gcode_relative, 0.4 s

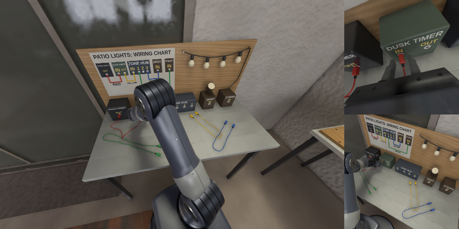R 674 115 80, 74 -13 -66, -18 -98 -1, 35. Camera 19 107 660, 67 -24 -70, -35 -94 -1

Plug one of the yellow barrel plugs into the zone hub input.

G91 G1 X-35.2 Y-64.7 Z23.0 A-1.4 B0.1 C5.4 S35.8
